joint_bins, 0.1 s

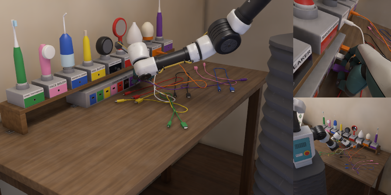R joints 17 32 51 -15 -88 143, 326 -655 26, 13 -38 -92, -84 -53 10, 5, tips 17 32 107, 20 59 109, 7 45 63, -10 43 55, -22 42 50. Torso joints 427. Base. Camera 881 655 533, -38 -84 -38, -91 42 -1

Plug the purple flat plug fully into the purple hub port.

128 128 128 128 128 128 0 128 129 127 127 128 127 128 128 128 128 128 128 128 128 128 128 128 128 128
